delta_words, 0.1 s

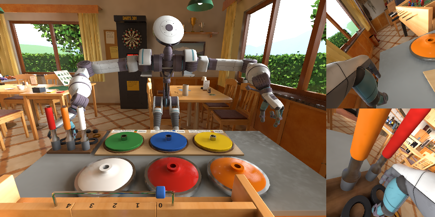R -609 468 869, 0 100 0, -81 0 -58, 73, tips 22 11 153, 30 104 154, 6 105 154. L 619 333 842, 0 100 1, -35 -1 93, 35, tips 21 -20 153, 21 -96 155, 8 -54 93. Base. Camera 505, 0 29 96, 100 -1 0

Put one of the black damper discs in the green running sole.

R down 4 tipaway 0 close 11t500504500i500495500m500495500 L right 0 open 1t500500500i500500500m500500500
